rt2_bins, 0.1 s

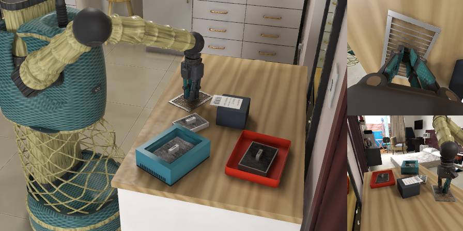R 588 147 27, 0 0 -100, 99 -16 0, 17. Camera 1344 -1212 943, -44 71 -55, 85 53 1

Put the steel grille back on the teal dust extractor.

0 128 128 138 128 128 128 255
